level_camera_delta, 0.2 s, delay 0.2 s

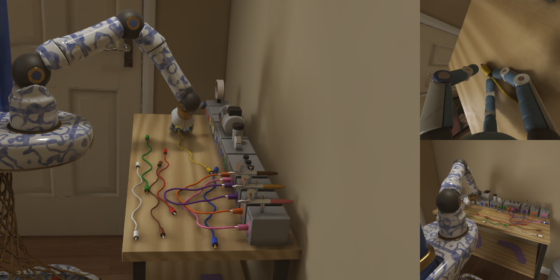R -82 642 1836, -17 64 75, 13 76 -63, 23, tips 0 -32 146, 12 7 146, -11 7 147. Base. Camera 660, 2 35 94, 100 -6 0

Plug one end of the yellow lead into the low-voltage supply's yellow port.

R498501502500500500506t500501500i501508501m499505501 B500500500
